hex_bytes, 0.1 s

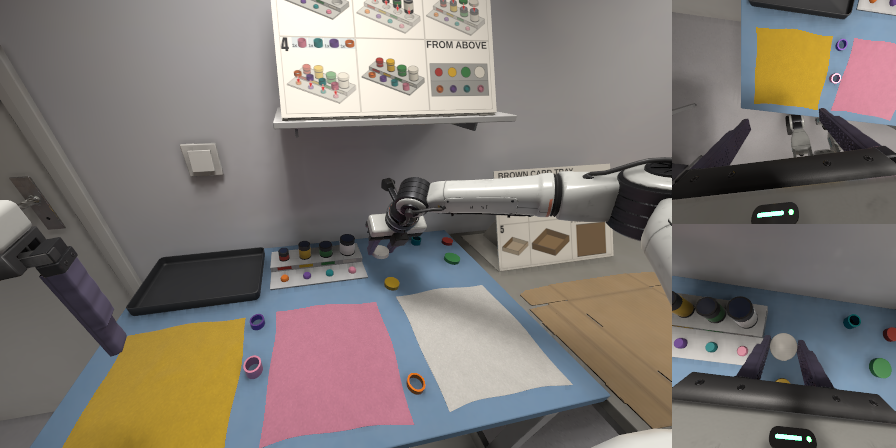R 128 426 548, -8 87 49, 99 0 16, 49. L -310 250 129, 0 100 0, 91 0 42, 128. Base. Head -25 32. Camera 490, 0 53 85, 100 0 0

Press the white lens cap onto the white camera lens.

82572E7B7800800800B18800800800800800800000800800800800800
